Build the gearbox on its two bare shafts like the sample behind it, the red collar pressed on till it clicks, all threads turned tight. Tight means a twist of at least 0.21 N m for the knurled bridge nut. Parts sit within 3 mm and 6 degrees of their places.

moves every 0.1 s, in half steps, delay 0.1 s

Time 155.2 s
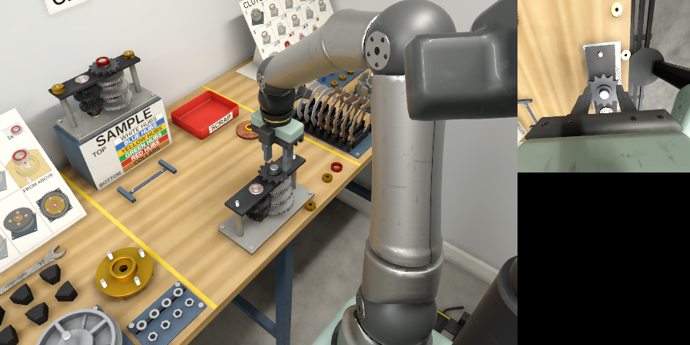C544 R508665435500600500574500433047e543559367

R570518558500508500500
R574532559500508500500
R577540556500508500500
R578546552500510500500
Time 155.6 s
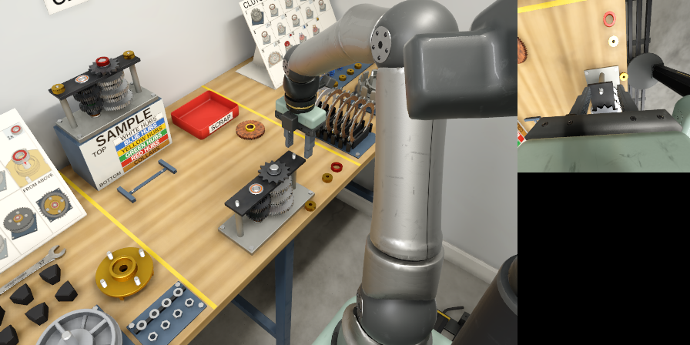C544 R523670448500600500570500429049e548563377

R578550550500510500500
R573554547502510499500
R568560544502508499500
R555562536502506499500
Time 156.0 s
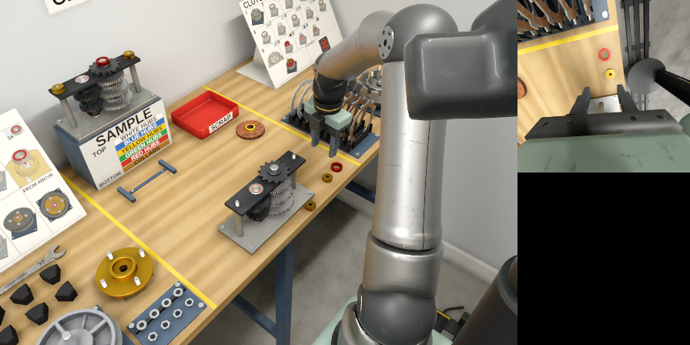C544 R540681459500600500564500423049e553571389

R541558525500506500500
R521544515
R508530506
R502512501
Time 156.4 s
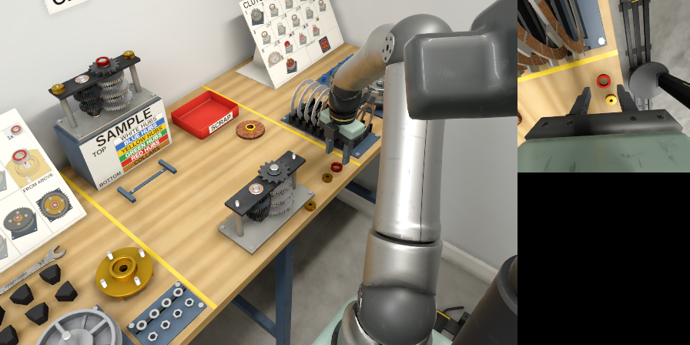C544 R547693464500600500562500421049e556577396

hold
R500500500
hold
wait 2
R500508500
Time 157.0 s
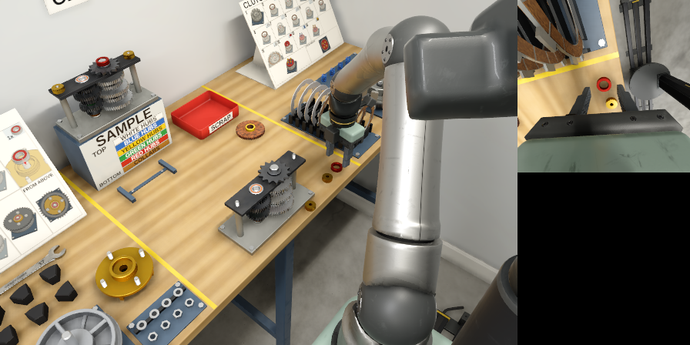C544 R547694464500600500562500421049e556577396

R500518500
R500526500
R500528500
R499524498
